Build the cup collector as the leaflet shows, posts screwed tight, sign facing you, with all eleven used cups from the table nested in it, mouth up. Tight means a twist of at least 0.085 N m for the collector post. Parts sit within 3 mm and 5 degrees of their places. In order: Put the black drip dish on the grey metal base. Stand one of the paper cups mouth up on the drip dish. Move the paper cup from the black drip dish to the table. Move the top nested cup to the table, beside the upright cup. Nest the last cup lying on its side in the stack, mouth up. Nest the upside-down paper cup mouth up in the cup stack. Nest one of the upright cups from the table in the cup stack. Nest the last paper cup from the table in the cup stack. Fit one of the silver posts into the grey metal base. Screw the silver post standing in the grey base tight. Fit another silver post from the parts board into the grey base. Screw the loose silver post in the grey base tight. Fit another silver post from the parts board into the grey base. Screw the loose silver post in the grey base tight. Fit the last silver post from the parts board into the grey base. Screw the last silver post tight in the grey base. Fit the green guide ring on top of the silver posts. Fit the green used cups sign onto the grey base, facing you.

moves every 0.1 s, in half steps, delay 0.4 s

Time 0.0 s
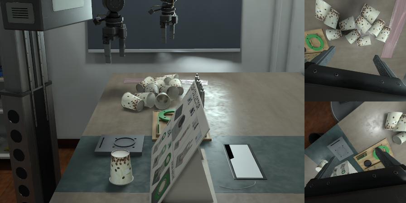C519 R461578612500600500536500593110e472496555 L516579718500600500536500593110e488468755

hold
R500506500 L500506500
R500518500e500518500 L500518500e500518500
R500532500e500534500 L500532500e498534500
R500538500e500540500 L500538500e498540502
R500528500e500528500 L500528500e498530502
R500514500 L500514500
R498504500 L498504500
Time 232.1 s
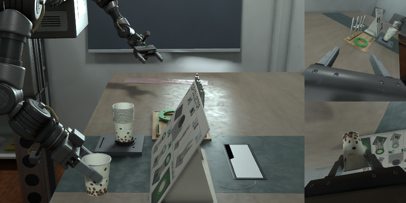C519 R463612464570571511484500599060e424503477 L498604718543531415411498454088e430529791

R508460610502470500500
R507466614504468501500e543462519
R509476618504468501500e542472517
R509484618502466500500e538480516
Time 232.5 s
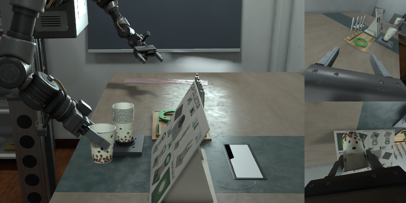C519 R465600485566571524466499594060e433491480 L498605718543531415411498454088e430529791

R508490620502466500500e532486513
R506496620504466501500e530496512
R506498620504468503500e529498510
R506500620502468502500e531504510
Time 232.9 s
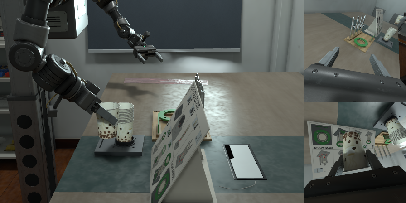C519 R466595505561571537450498586060e439486483 L498605718543531415411498454088e430529791

R506498620502466500500e518508504
R505500617502466500500e501516496
R505500617502468502500e488526489
R503500615502468502500e486542487
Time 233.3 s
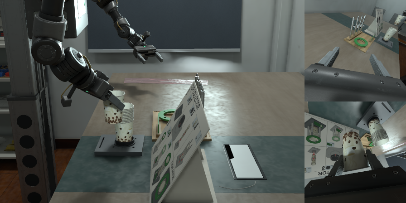C519 R468593532549571551430497571060e447484485 L498604718543531415411498454088e430529791

R503498605502470502500e483554484
R504498589500474500500e490558488
R506498562500482500500e508544500
R504500540500488502500e523522507
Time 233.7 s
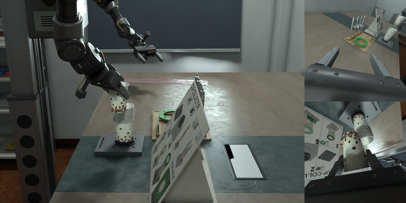C519 R469594553538570560417496556060e446488484 L498605718543531415411498454088e430529791

R502500519e521504506
R501500506
hold
hold
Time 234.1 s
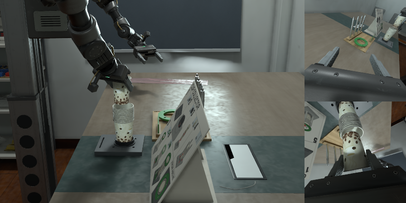C519 R470593571526570566409495541060e445498482 L498605718543531415411498454088e430529791

hold
hold
R500506500
R500514500e511510504
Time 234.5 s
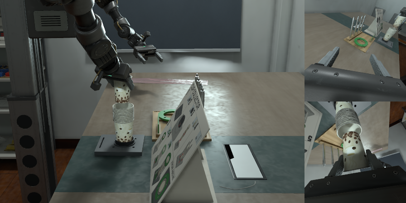C519 R470593573524571567408495539060e448499483 L498605718543531415411498454088e430529791

R500520498500500498500e541504519
R500516498e543498519
R500508498
hold
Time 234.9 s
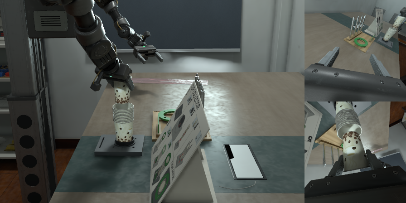C519 R470595573524570567408495539060e449500484 L498605718543531415411498454088e430529791

hold
hold
hold
hold
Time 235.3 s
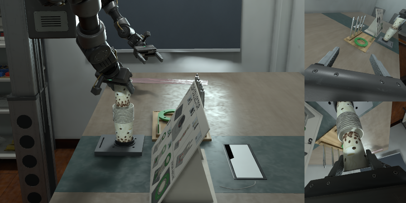C519 R471597573524570567408495539060e454499486 L498605718543531415411498454088e430529791

L500502500
R500510500e502510500 L500510500e500510500
R500526500e502526500 L500526500e500526500
R500542500e502542500 L500542500e500540500
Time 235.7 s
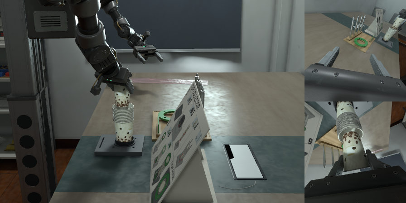C519 R470597573525570567408495539060e454499486 L498604718543531415411498454088e430529791

R500546500e502546500 L500546500e500544500
R500540500e500540500 L500540500e500540502
R498526500e498528500 L500526500e500528502
Re498512500 Le498512502
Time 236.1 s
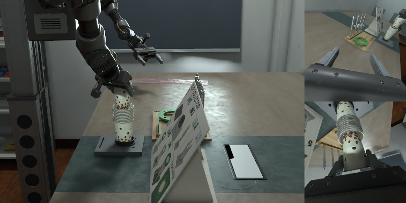C519 R470602573525570567408495539060e454504486 L498609718543531415411498454088e430534791

R500502500
hold
L500502500
hold
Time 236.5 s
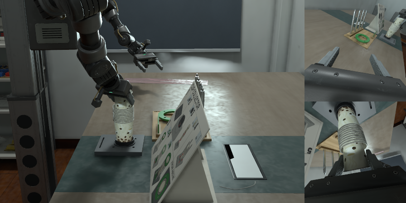C519 R470607573525570567408495539060e454510486 L498615718543531415411498454088e430540791

hold
R500500500500500500528
hold
R500500500
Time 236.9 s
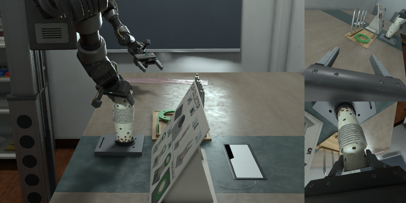C519 R470607573525570567408495539060e455510486 L498615718543531415411498454088e430540791

hold
hold
hold
hold
hold
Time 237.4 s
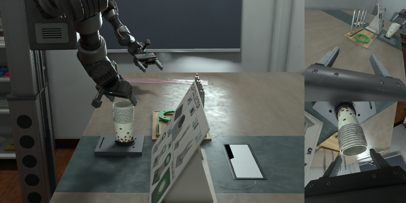C519 R471607573525570567408495539088e455510486 L498615718543531415411498454088e430540791

R500496500 L500498500
R500488500e498488500 L500488500e500488500
R498474500e498474500 L500474500e500474500
R498460500e498460500 L500460500e500460500
R500448500e496450499 L498448500e498452502
R500446500e496446499 L498444500e495450503
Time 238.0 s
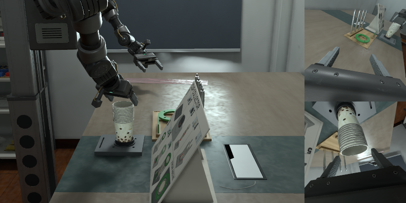C519 R471606573525570567408495539088e454509486 L498614718543531415411498454088e430539791

R500454500e498454500 L500454500e496456501
R500458500e500458500 L500460500e500460500
R500462500e500462500 L500462500e502460498
R500458500e500458500 L500458500e500458500
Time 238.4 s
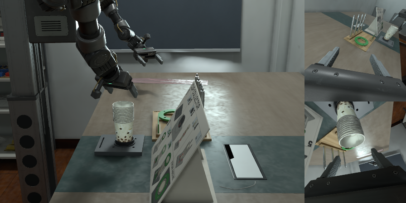C519 R470597573525570567408495539088e454500486 L498605718543531415411498454088e429530791

R500456500e500456500 L500456500e500458500
R500456500e500458500 L500458500e500458500
R498458500e502458500 L500458500e502458498
R500456500e502456500 L500456500e500454500
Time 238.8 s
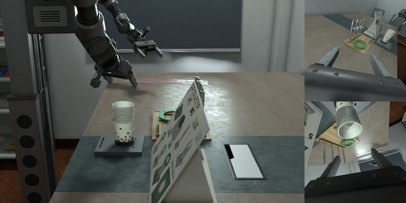C519 R470590573525570567408495539088e454493486 L498597718543531415411498454088e429524791

R500456500e502456500 L500456500e500456500
R500464500e502464500 L500464500e502460498
R500476500e504476501 L500476500e507470497
R500490500
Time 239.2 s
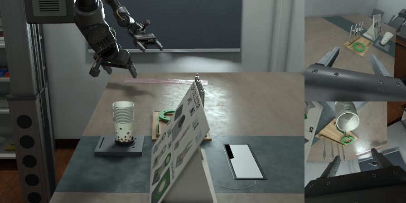C519 R470581573525570567408495539088e454484486 L498588718543531415411498454088e429515791

hold
hold
hold
hold
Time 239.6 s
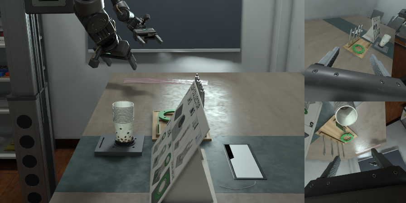C519 R470574573525570567408495539088e454477486 L498582718543531415411498454088e430507791

hold
R500500498 L500498500
R503500495498502500500
R504498491
R505498485496504499500
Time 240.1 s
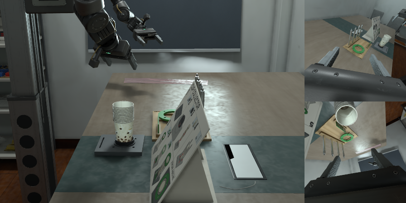C519 R470574573525570567408495539088e454477486 L498582718543531415411498454088e430507791

R506498481496504499500
R509498477496506497500
R510498473495506497500
R512498470494508499500e471490490
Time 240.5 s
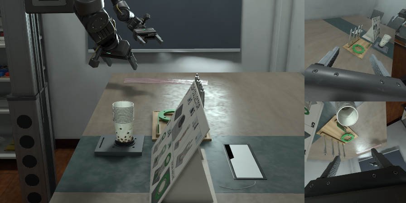C519 R471574572525571566408496540088e453476485 L498582718543531415411498454088e430507791

R513498466494510499500e466488487
R513498466495510497500e460494486
R511498466495510497500e460496488
R511498466496512497500e458498487
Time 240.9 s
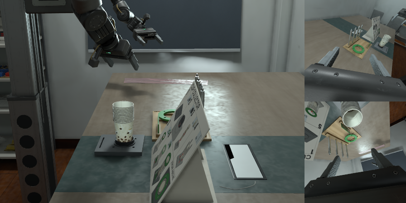C519 R473574567529572562410499543088e448474484 L498582718543531415411498454088e430507791

R513498468498512500500e456500487
R512500470498512500500e456504487
R511502474498512500500e455514489
R511502478500512498500e455518489
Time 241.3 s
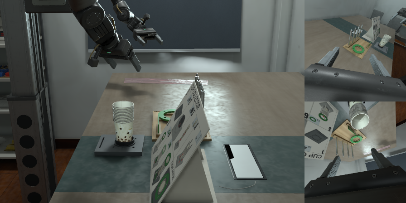C519 R475573560535574558413502550088e440472481 L498582718543531415411498454088e430507791

R511502484502512498500e457522489
R512504490502512498500e461532492
R513508497504510501500e469536494
R514508503506508501500e474538497
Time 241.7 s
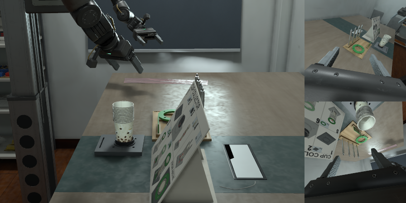C519 R478573554540574554418502557088e431475479 L498582718543531415411498454088e430507791

R514508511506506501500e478542496 Le496502501
R517508518506504499500e484544497
R518506524508502500500
R519508528508500500500
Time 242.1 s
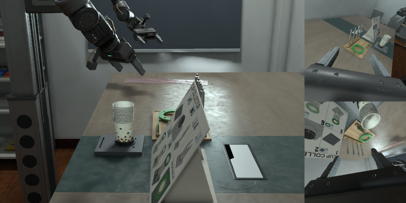C519 R480574552544573553423501563088e424481477 L498582718543531415411498454088e430507791

R519506535508498502500e507548504
R521504537508498502500e517542506
R524500542506496499500e525542509
R526500544504492499500e531536508
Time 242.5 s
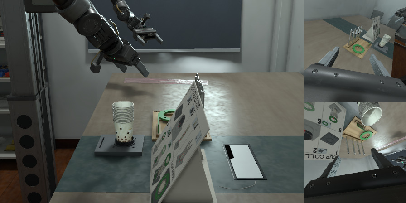C519 R483576555545570555424498565088e422488477 L498582718543531415411498454088e430507791

R522500543504490501500e534534511
R524496542504490501500e538528512
R522496541502490500500e540524512
R523494537500490498500e544518515
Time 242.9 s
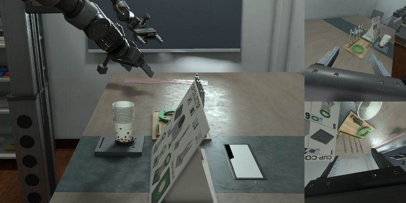C519 R488577564544567560423495563088e426499478 L498582718543531415411498454088e430507791

R521494535498488498500e545508511
R520494533498488500500e544508513
R519494528496490499500e541502510
R516494524496490499500e538498512
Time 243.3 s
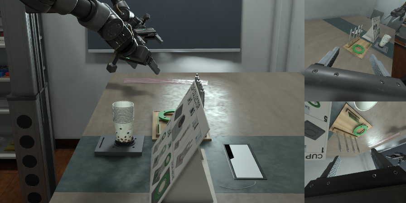C519 R493577572539566564418493557088e435504481 L498582718543531415411498454088e430507791

R516492520495490497500e538494512
R515492517495492497500e536494513
R513494515494492499500e531492508
R512494511496494499500e527492510
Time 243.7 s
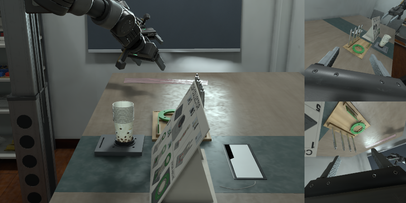C519 R497576579535567565414495551088e443505483 L498582718543531415411498454088e430507791

R509496508496494499500e521492506
R507496506496496499500e517492506
R507496504496496499500
R504498503
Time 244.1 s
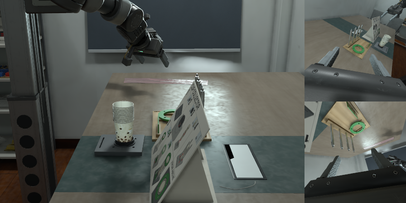C519 R499574582532569565411498546088e449503485 L498582718543531415411498454088e430507791

R502498502
hold
hold
hold
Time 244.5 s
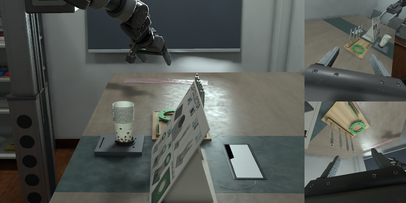C519 R501573583530570564410500543088e452502487 L498582718543531415411498454088e430507791

R502500500500498500500
R504500503498494500497
R509502504496488501500
R513504507493480503500
R521506508489474504497
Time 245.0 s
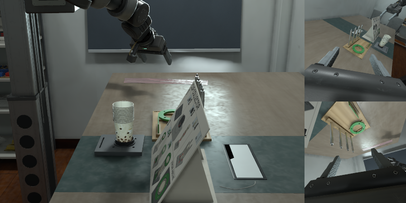C519 R501573583530570564409500542088e453502487 L498582718543531415411498454088e430507791

R523508509487468503500
R525508509485466503497
R525508509485464503500
R527506510485464503497e570480547
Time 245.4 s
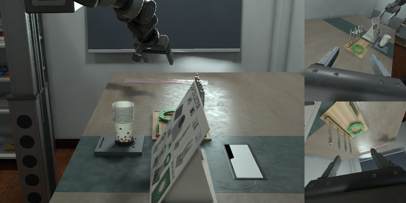C519 R503574584523573565406500533082e456502488 L498582718543531415411498454088e430507791

R527508510485464501500
R527508508486466499497
R525512507486466499500
R525512507484464499497
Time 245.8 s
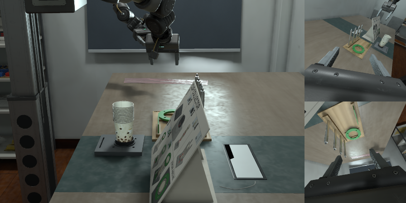C519 R508576586506579561400500509076e468501495 L498582718543531415411498454088e430507791

R525514507484464497500
R527514506487464495497
R527516506487466495500
R527516506487464495497
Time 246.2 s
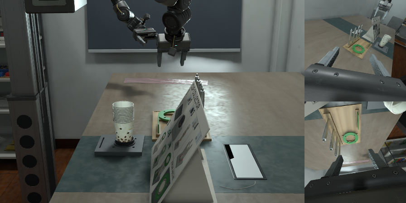C519 R513578588492585552401500485070e480497505 L498582718543531415411498454088e430507791

R527516506485464493500
R527516506485466493497
R527518506487466491500
R527518506487464491497
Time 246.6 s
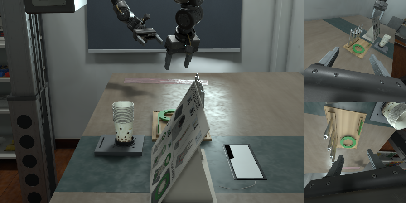C519 R520581589481590539410500457064e493494520 L498582718543531415411498454088e430507791

R526520503488464489500
R526520503490464490497
R528522504490464488500
R527522506490464488497
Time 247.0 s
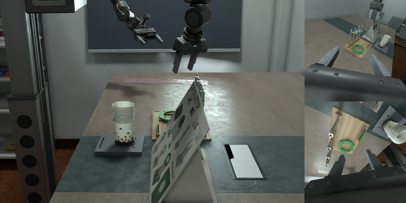C519 R525584590479594528421500439058e499492530 L498582718543531415411498454088e430507791

R527520506492466488500
R527520506492466488497
R527522506493466486500e511494545
R527522506493464486497
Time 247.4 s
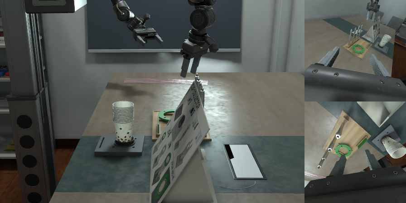C519 R530588591480597515439500421052e503491542 L498582718543531415411498454088e430507791

R527522506495464487500
R527522508497464485497
R527524506497466485500
R524522505497468487497
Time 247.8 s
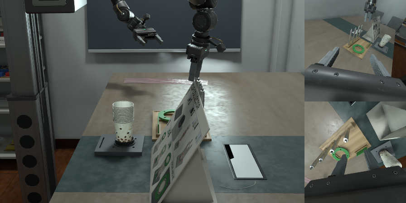C519 R537593592487599505463500407046e507491554 L498582718543531415411498454088e430507791

R519518506498474489500
R516512503500480492497
R510508502501488494500
R504504501501494496497
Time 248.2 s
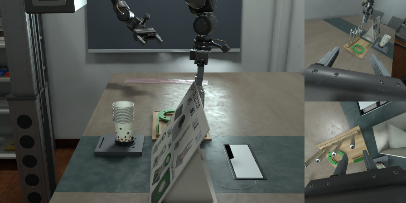C519 R541597593494600501484500401040e507492559 L498582718543531415411498454088e430507791

hold
R500500500500500500497
R500500500500500500500
hold
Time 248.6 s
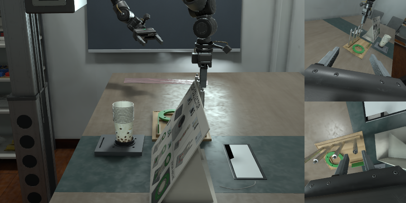C519 R544600594499600500497500400034e507493561 L498582718543531415411498454088e430507791

R500502500
R500504500
R500512500
R500520500
R500526500
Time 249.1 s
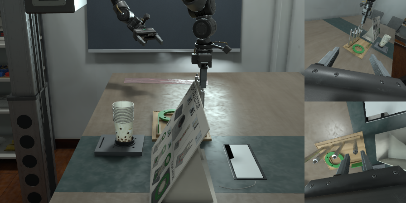C519 R544600594500600500497500400031e507493561 L498582718543531415411498454088e430507791

R500526500e496532501
R500524500
R500516498
R500510500
